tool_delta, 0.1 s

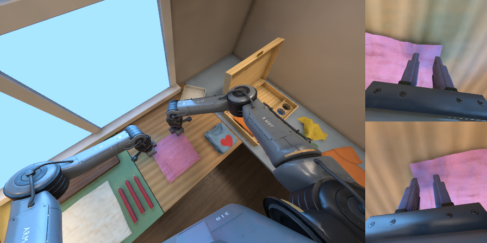R -38 792 263, 0 100 0, 61 0 -79, 29. L -195 794 139, 0 100 0, -61 0 79, 29. Base. Head -25 67. Camera 846, 0 92 40, 100 0 0

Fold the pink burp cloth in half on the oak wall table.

R505519483500500500503 L502483481500500500503 B500500500
